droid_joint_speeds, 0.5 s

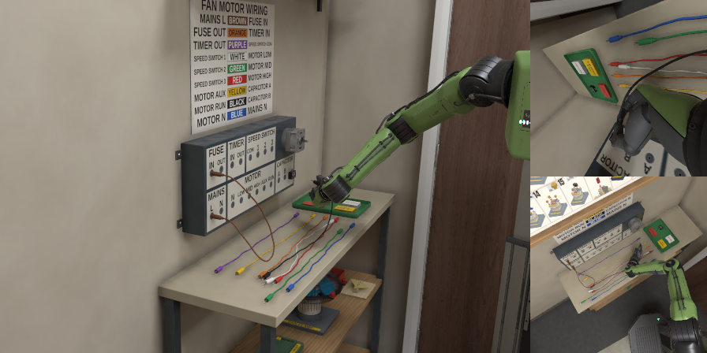R joints -33 60 81 -90 -56, 112 -726 155, -35 -89 29, -20 -23 -95, 1, tips 17 34 107, 18 56 109, 7 45 64, -10 42 57. Torso joints 847. Base. Camera 1355 576 647, -60 -76 -25, -79 61 2

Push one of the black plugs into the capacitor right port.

[0.11, 0.07, -0.37, 0.46, -0.82, 1.00, 0.000, 0.000, 0.000, 0.000, 0.000, 0.000, 0.000, 0.000, 0.000, 0.000, 0.000, 0.000, 0.000, 0.000, 0.000, 0.000]
